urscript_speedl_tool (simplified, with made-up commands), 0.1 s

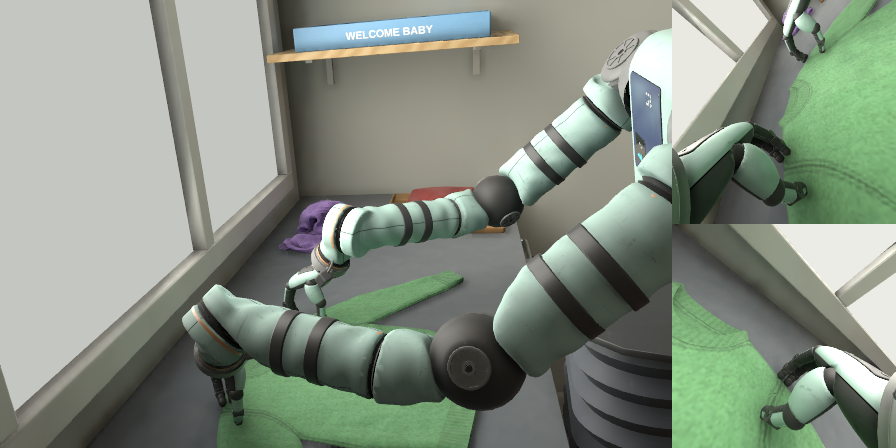R -94 494 940, -1 100 0, -82 0 58, 38, tips 13 14 104, 18 65 105, 3 65 105. L -187 494 704, 0 100 0, 42 0 -91, 38, tips 12 -14 104, 18 -64 105, 4 -64 105. Base. Camera 1290, -3 32 95, 100 9 0

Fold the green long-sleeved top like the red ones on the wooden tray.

right: speedl(in_tool([0.000, 0.000, 0.019, 0.00, 0.00, 0.00]), a=5)
right: rq_move(134)
right: set_thumb([0.000, 0.000, 0.000])
right: set_index([0.000, 0.000, 0.000])
right: set_middle([0.000, 0.000, 0.000])
left: speedl(in_tool([0.000, 0.000, 0.019, 0.00, 0.00, 0.00]), a=5)
left: rq_move(135)
left: set_thumb([0.000, 0.000, 0.000])
left: set_index([0.000, 0.000, 0.000])
left: set_middle([0.000, 0.000, 0.000])
set_base([0.000, 0.000, 0.00])
